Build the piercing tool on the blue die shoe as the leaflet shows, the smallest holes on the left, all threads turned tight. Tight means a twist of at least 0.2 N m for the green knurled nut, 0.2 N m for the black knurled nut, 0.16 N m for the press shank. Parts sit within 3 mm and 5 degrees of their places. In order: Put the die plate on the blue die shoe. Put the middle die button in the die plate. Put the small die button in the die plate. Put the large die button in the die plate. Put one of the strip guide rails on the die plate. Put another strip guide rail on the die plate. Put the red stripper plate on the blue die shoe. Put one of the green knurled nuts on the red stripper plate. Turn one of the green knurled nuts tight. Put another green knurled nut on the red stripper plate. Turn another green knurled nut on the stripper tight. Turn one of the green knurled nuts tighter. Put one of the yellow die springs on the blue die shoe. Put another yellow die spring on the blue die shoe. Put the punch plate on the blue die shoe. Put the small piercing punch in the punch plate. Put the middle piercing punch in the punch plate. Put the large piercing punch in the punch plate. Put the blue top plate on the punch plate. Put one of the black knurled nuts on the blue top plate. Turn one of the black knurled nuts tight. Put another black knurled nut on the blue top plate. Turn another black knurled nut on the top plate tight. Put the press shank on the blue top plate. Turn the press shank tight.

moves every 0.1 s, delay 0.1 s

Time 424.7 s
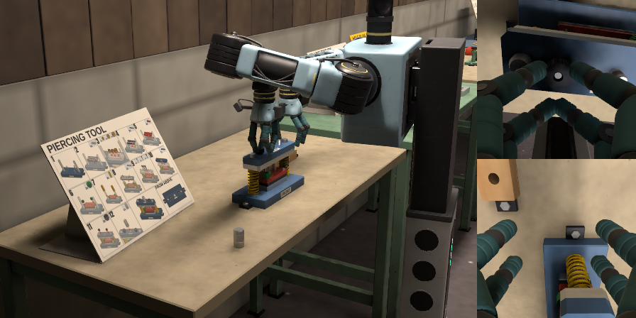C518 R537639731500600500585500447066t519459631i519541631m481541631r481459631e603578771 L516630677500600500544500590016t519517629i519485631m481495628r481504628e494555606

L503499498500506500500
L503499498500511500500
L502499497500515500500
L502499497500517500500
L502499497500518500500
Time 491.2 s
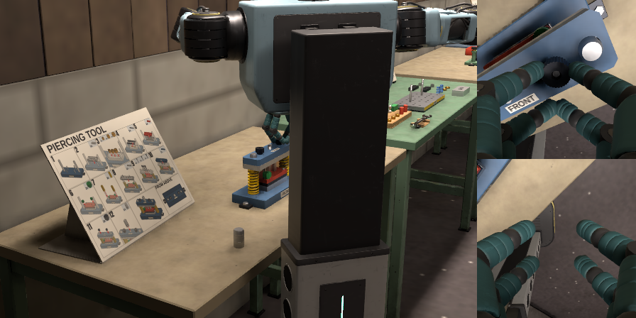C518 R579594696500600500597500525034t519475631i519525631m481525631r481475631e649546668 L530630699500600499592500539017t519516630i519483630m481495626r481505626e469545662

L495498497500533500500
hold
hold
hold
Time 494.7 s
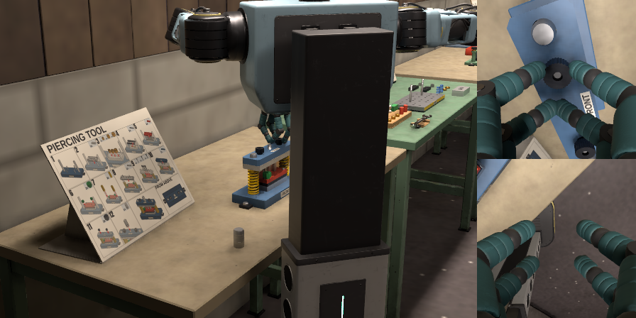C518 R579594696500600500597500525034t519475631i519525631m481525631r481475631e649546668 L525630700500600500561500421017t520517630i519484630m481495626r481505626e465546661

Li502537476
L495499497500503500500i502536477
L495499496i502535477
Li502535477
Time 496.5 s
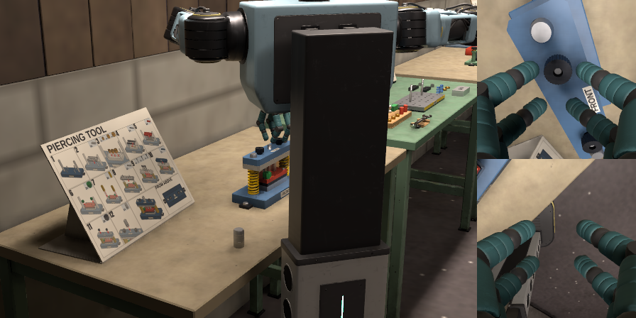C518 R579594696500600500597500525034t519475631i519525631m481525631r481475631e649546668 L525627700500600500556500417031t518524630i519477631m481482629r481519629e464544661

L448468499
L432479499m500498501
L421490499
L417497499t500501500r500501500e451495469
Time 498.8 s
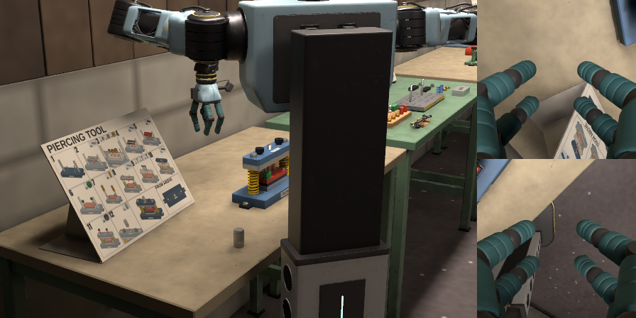C518 R578594696500600500597500525034t519475631i519525631m481525631r481475631e649546668 L475621701500600500556500417034t518525631i519475631m481475631r481525631e433539643

B483496531
B475494547
B469493559
B465492566
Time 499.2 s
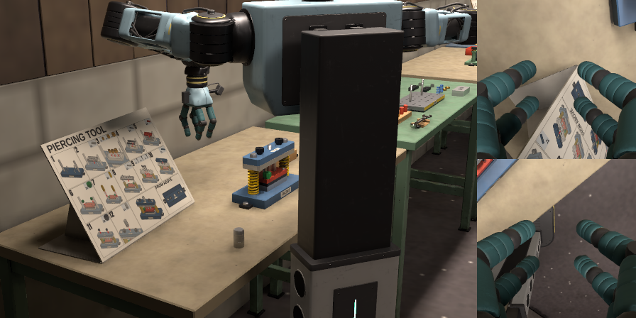C518 R573594693500600500594500533034t519475631i519525631m481525631r481475631e646546670 L470621690500600500563500422034t518525631i519475631m481475631r481525631e432539627

L500500498 B463491569
B464491568
B468492563
B473493553
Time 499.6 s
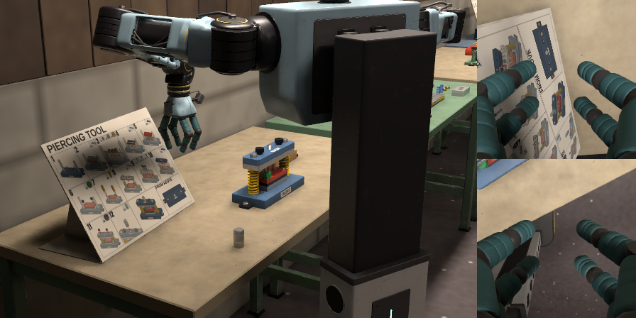C518 R559594681500600500585500553034t519475631i519525631m481525631r481475631e636546676 L459621654500600500579500438034t518525631i519475631m481475631r481525631e435539591

B479495540
B487497524
hold
hold
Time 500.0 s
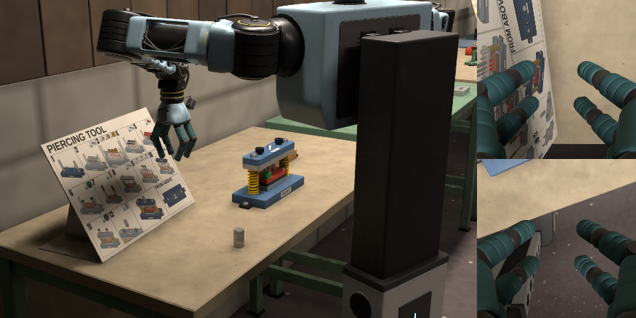C518 R554594675500600500579500561034t519475631i519525631m481525631r481475631e629546679 L457621639500600500584500446034t518525631i519475631m481475631r481525631e441539569

hold
hold
hold
hold
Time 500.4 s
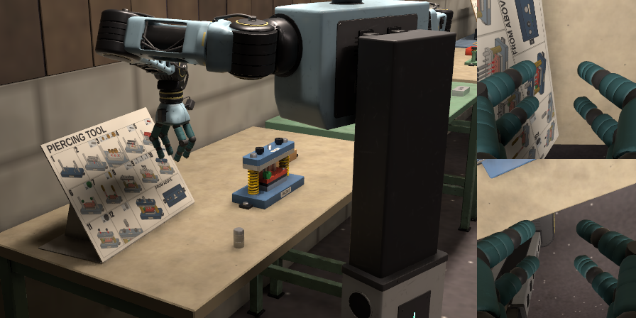C518 R553594676500600500579500561034t519475631i519525631m481525631r481475631e629546679 L457621640500600500584500446034t518525631i519475631m481475631r481525631e441539569

hold
hold
hold
R500493500t500501500i500498500m500498500r500502500
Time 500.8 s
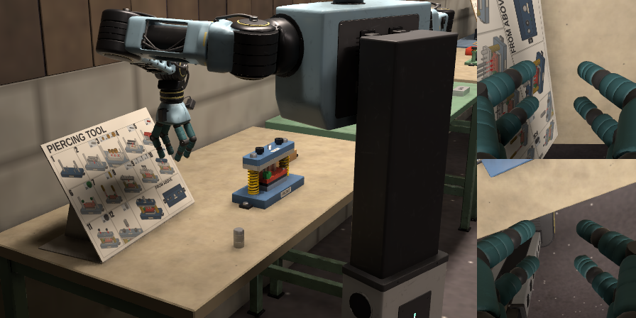C518 R554594676500600500579500561034t519475631i519525631m481525631r481475631e629546679 L457621639500600500584500447034t518525631i519475631m481475631r481525631e441539569

R498487501t500507499i500490498m500490498r500509498
R492487507t500503499i500495499m500495499r500504499
R483494516t500508498i500487497m500488497r500512497
R470513529t500498501i500504501m500504501r500497501
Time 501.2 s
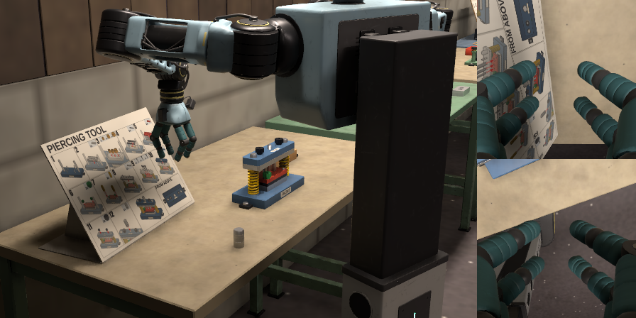C518 R552591677500600500579500561023t519479630i519519630m481519630r481481630e629545679 L457621639500600500584500447034t518525631i519475631m481475631r481525631e441539569

R460532539
R455548544
R455555544
R463557536
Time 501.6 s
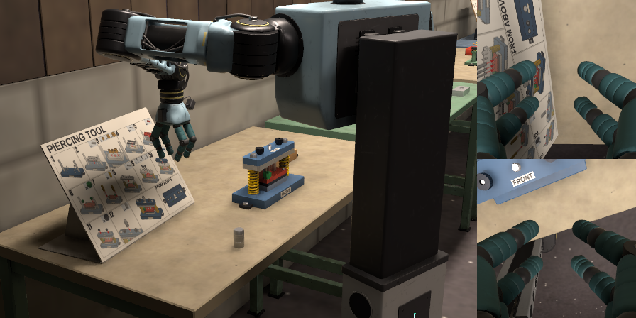C518 R540601690501600499579500561028t519477631i519522631m481522631r481479630e617549683 L457621639500600500584500447034t518525631i519475631m481475631r481525631e441539569

R473555526
R485546514
R493534506
R498521502
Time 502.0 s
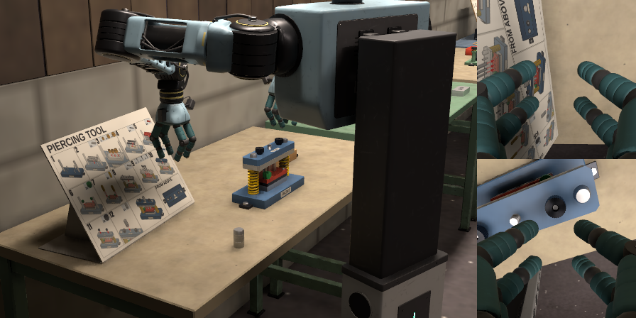C518 R531617699501600499579500561029t519477631i519523631m481523631r481478631e606556685 L457621639500600500584500447034t518525631i519475631m481475631r481525631e441539569

R500510500
hold
hold
hold
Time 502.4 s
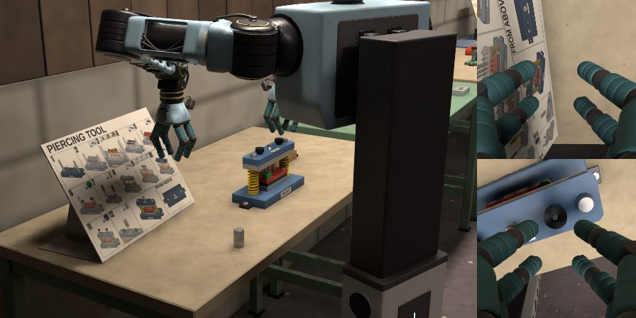C518 R531621699501600500579500561029t519477631i519523631m481523631r481478631e606557684 L457621639500600500584500447034t518525631i519475631m481475631r481525631e441539569

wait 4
R500499498
hold
hold
hold
R501505498
R502510498
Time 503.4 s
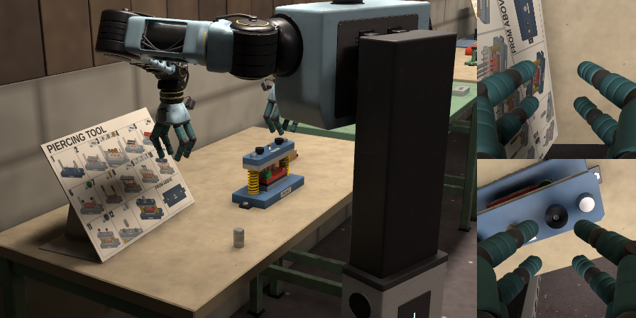C518 R531621699500600500579500561029t519477631i519523631m481523631r481478631e606558684 L457621639500600500584500447034t518525631i519475631m481475631r481525631e441539569

R502515498
R501515499
R501513499500500501500
R501511499
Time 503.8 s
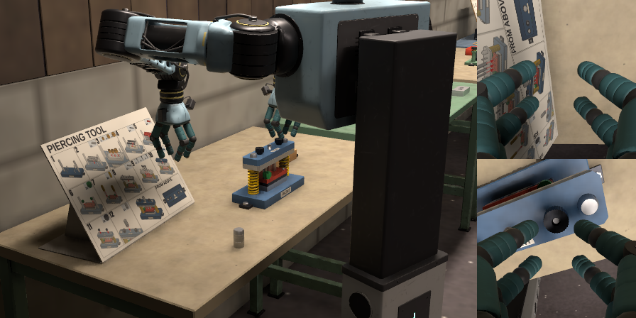C518 R531625699500600500579500561029t519477631i519523631m481523631r481478631e606559684 L457621639500600500584500447034t518525631i519475631m481475631r481525631e441539569

R501510498
R501509498
R500507499
R500504499
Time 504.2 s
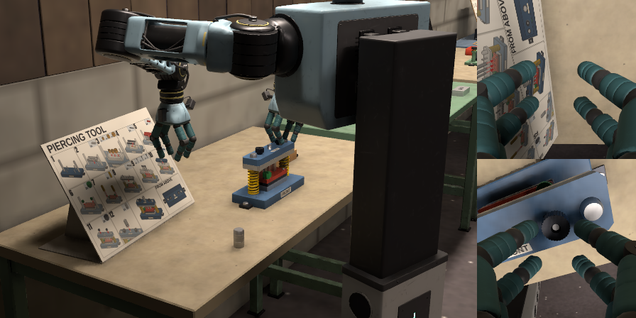C518 R531628698500600500579500561029t519477631i519523631m481523631r481478631e606560684 L457621639500600500584500447034t518525631i519475631m481475631r481525631e441539569

hold
hold
hold
Rt500506500i500495500m500494500r500505500
Ri500496500m500495500r500504500
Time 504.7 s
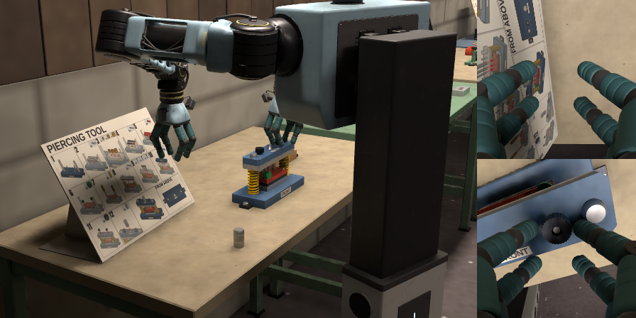C518 R531630698500600500579500561028t519477631i519522631m481523631r481478631e605561684 L457621639500600500584500447034t518525631i519475631m481475631r481525631e441539569

Rt500508498i500488497m500488497r500511497
Rt500516493i500475489m500476489r500524490
Rt500525487i500463479m500466480r500534480
Rt500525487i500463477m500473482r500528482
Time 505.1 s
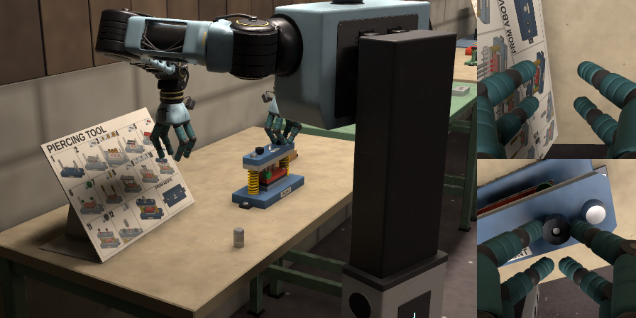C518 R531630698500600500579501561018t519483630i519517631m481506626r481494626e605561684 L457621639500600500584500447034t518525631i519475631m481475631r481525631e441539569

Rt500526487i500461476m500476484r500524484
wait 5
R501499499500501500500
R501499498500506500500
R500499498500512500500e497498501
R499499497500517500500
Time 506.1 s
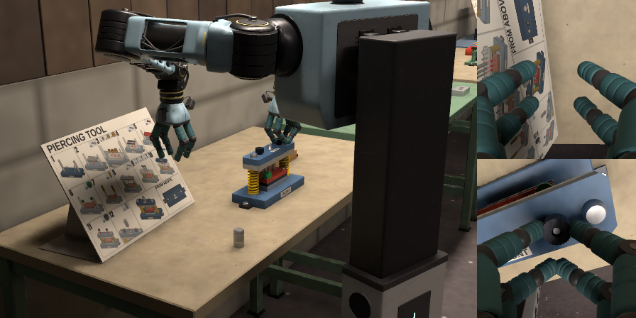C518 R531630698500600500580500560017t519484630i519517631m481505626r481495626e605561684 L457621639500600500585500447034t518525631i519475631m481475631r481525631e441539569

R498498497500519500500
R498498497500520500500
R498499497500519500500
R499499498500515500500
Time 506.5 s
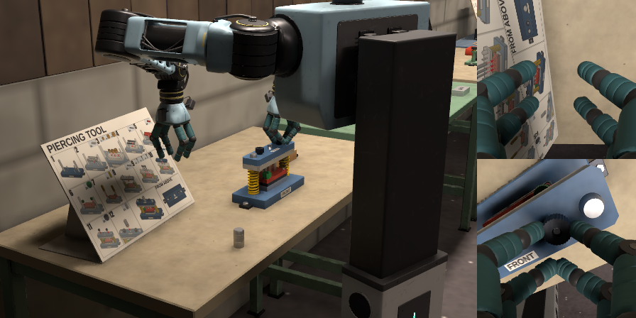C518 R530630698500600500590500544017t518484630i519517631m481505626r481495626e604560684 L457621639500600500585500447034t518525631i519475631m481475631r481525631e441539569

hold
hold
hold
hold
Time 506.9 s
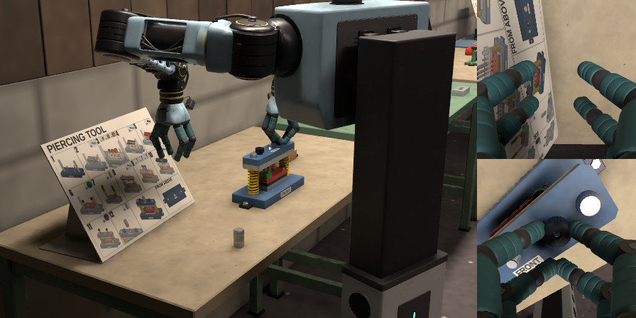C518 R530630698500600500594500533017t518484630i519517631m481505626r481495626e604561684 L457621640500600500585500447034t518525631i519475631m481475631r481525631e441539569

R501499496500506500500
R500499496500512500500
R499499496500517500500
R499499495500519500500
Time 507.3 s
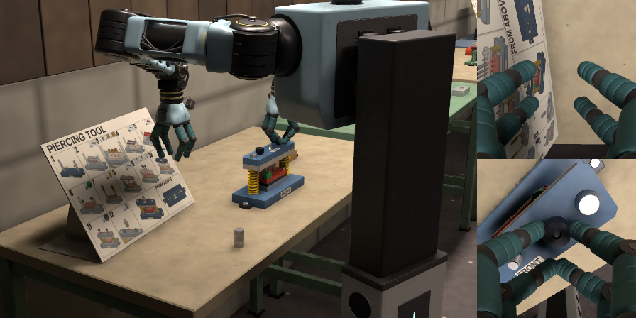C518 R529630698500600500596500529017t519484630i519517631m481505626r481495626e604561684 L457621640500600500585500447034t518525631i519475631m481475631r481525631e441539569

R499499495500520500500
R498499495500519500500
R499499495500514500500
hold
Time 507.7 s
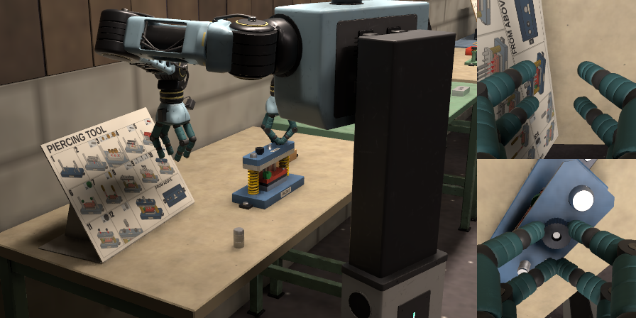C518 R529630699500600500600500507016t518484630i519516630m481505626r481495626e603561684 L457621640500600500585500447034t518525631i519475631m481475631r481525631e441539569

hold
hold
hold
hold
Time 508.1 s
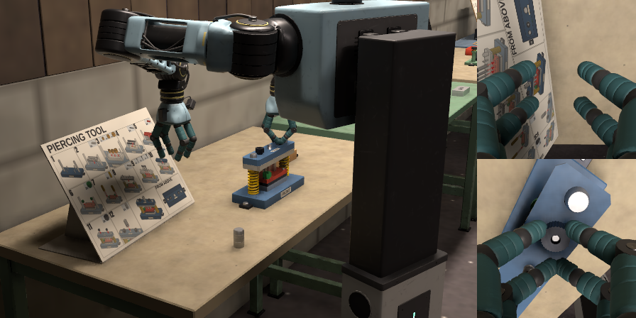C518 R529630699500600500600500500013t519485630i519514630m481505626r481495626e603562684 L457621640500600500584500447034t518525631i519475631m481475631r481525631e441539569

R500498492500500500500t500513495i500480490m500487493r500513493
Rt500499500i500501500m500499500r500499500
Rt500498500i500502500m500502500r500498500
R500499493t500497500i500503500m500504500r500496500
Rt500497500i500502500m500504500r500497500
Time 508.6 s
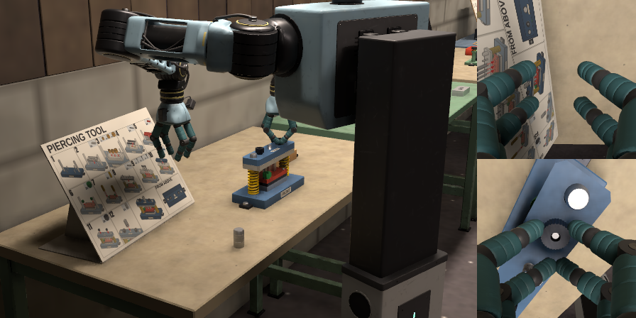C518 R528630698500600500600500500020t520482630i519518631m481506627r481492627e603562684 L457621640500600500585500447034t518525631i519475631m481475631r481525631e441539569

hold
Ri500501499
Rt500501500
hold
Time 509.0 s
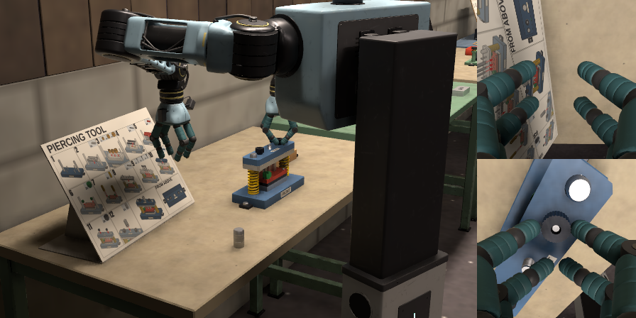C518 R528630697500600500600500500025t520479630i519520631m481510627r481490627e603562684 L457621639500600500584500447034t518525631i519475631m481475631r481525631e441539569

R501497499i500501500m500504501r500496501
Rt499499500i500502501m500508503r500492503
R501499499m500508503r500492503
hold
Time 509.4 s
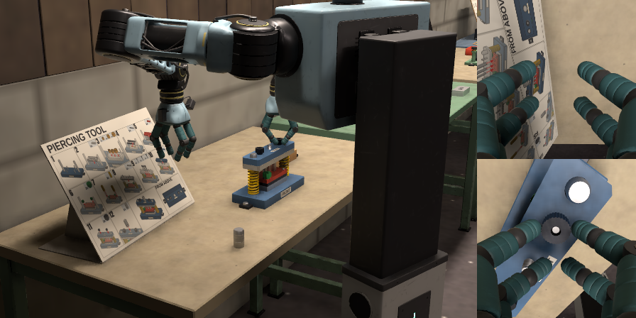C518 R528629697500600500600500500025t519480630i519521630m481513628r481486628e603562684 L457621639500600500584500447034t518525631i519475631m481475631r481525631e441539569

R500501499t500499500m500505501r500496501
Ri500501500m500504501r500496501
Rm500504501
Rt500499501r500497501
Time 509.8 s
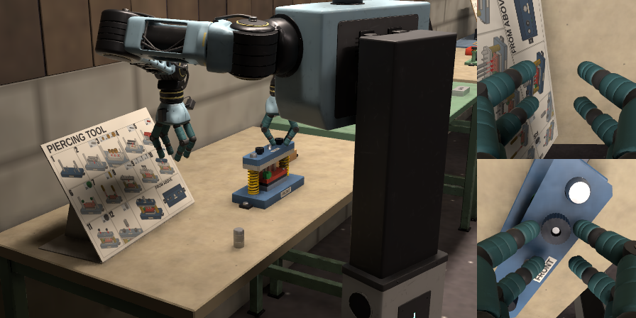C518 R528630697500600500600500500027t519478630i519522631m481520630r481480630e603562684 L457621639500600500585500447034t518525631i519475631m481475631r481525631e441539569

hold
Rt500505500i500494500m500495500r500504500
Ri500496500m500496500r500503500
Rt500508498i500488497m500489497r500511497
Rt500516493i500476489m500477490r500524490
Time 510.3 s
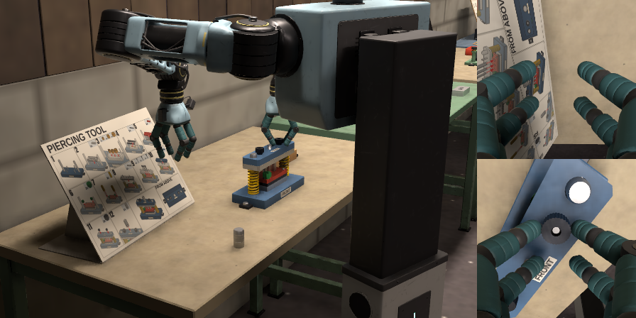C518 R528630697500600500600500500024t519480631i519520631m481520631r481480631e603562684 L457621639500600500584500447034t518525631i519475631m481475631r481525631e441539569

Rt500524488i500464479m500467480r500534480
Rt500524487i500464477m500473482
Rt500525488i500462477m500476485r500523485
hold
hold
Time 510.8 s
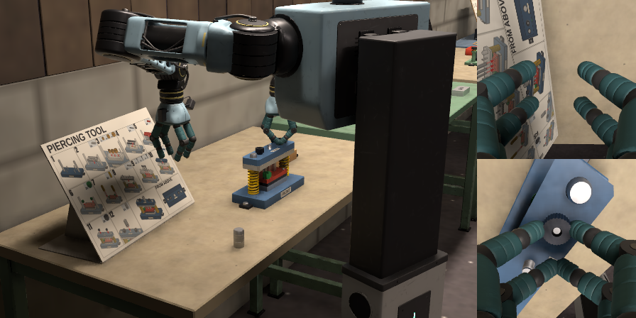C518 R528630697500600500600500500017t519484630i519517630m481505625r481495625e603562684 L457621639500600500585500447034t518525631i519475631m481475631r481525631e441539569

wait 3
R501499499500501500500
R500499499500506500500
R499499499500512500500
R498499499500517500500
R498499499500520500500
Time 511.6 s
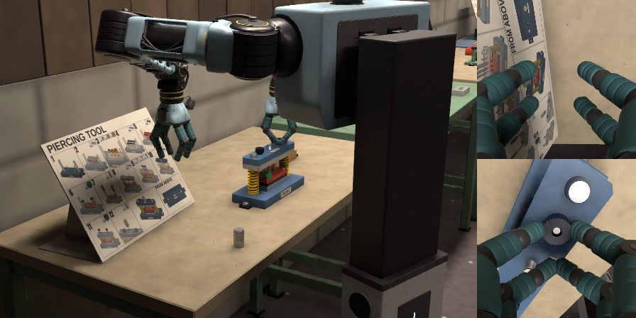C518 R528630697500600500600500497017t519484630i519517630m481505626r481495626e603562684 L457621639500600500585500447034t518525631i519475631m481475631r481525631e441539569

R498499499500520500500
R498499499500520500500
R498499498500514500500
hold
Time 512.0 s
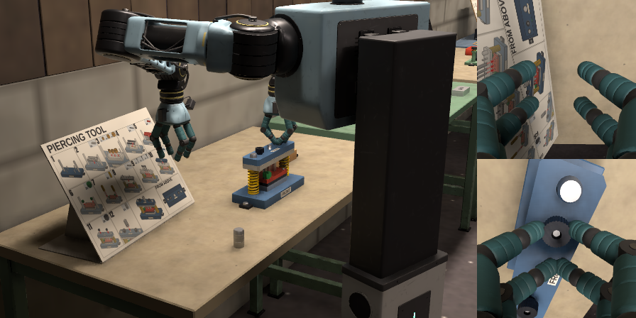C518 R527630698500600500597500477017t519484630i519517630m481505626r481495626e602562684 L457621639500600500584500447034t518525631i519475631m481475631r481525631e441539569

hold
hold
R499499495500501500500
hold
hold
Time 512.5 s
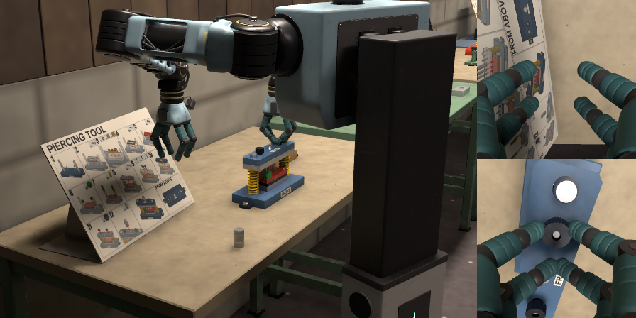C518 R527630698500600500595500468016t519484630i519516630m481505626r481495626e601563683 L457621640500600500584500446034t518525631i519475631m481475631r481525631e441539569

hold
Rt500513495i500479491m500488493r500513493
Rt500501500i500499500m500501500r500501500
Rt500498500i500502500m500502500r500498500
R500499496t500496500i500504500m500503500r500496500
R500499497m500502500
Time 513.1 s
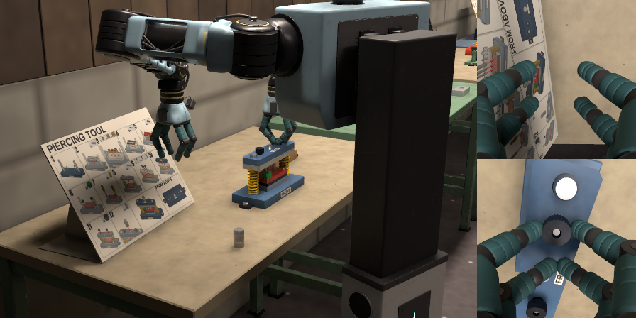C518 R527630698500600500594500467022t519481630i519520631m481508627r481493627e601563683 L457621639500600500585500447034t518525631i519475631m481475631r481525631e441539569

Rm500502500
Rm500507502r500494502
Ri500501500m500510503r500491503
Rt500499500m500510503r500490503
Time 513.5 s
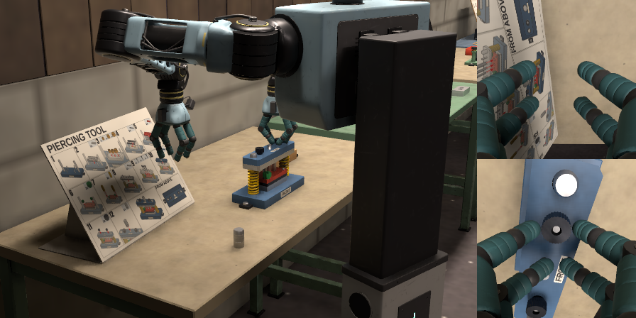C518 R527630698500600500594500467026t519479630i519521631m481512628r481488628e601563683 L457621639500600500585500447034t518525631i519475631m481475631r481525631e441539569

R501498499t500499501m500508503r500492503
Rt500499501i500501500r500494502
R500499499m500503501
R500500499
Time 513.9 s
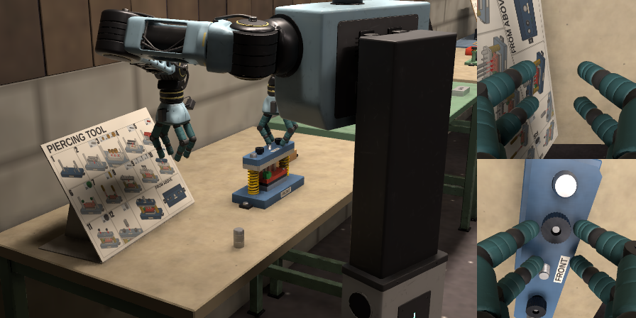C518 R527630698500600500594500467028t519478631i519522631m481521631r481479631e601563683 L457621639500600500584500447034t518525631i519475631m481475631r481525631e441539569

hold
Rm500501500
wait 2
Rt500511500i500489500m500489500r500511500
Rt500504499i500495499m500494499r500506499
Rt500512495i500482493m500481493r500519493
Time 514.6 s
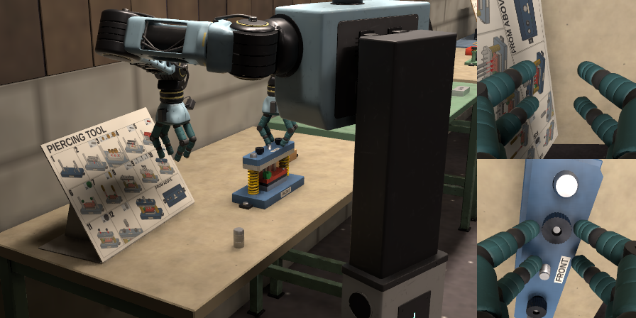C518 R527630698500600500594500467024t519480631i519521631m481520631r481480631e601563683 L457621639500600500584500447034t518525631i519475631m481475631r481525631e441539569

Rt500520490i500469484m500472484r500528484
Rt500525487i500463477m500468479r500532479
Rm500477485r500523485
Rt500525487i500462477m500476484r500524484
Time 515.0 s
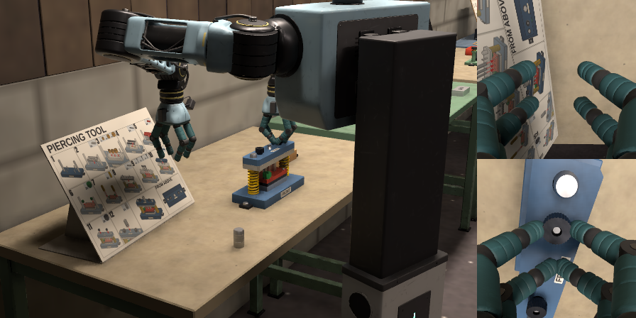C518 R527630698500600500594500467017t519484630i519517630m481505626r481495626e601563683 L457621639500600500585500447034t518525631i519475631m481475631r481525631e441539569

R501499499
Rt500525488
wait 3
R500499499501503500500
R500499499501509500500
R499499500500514501500
R498499500500518501500
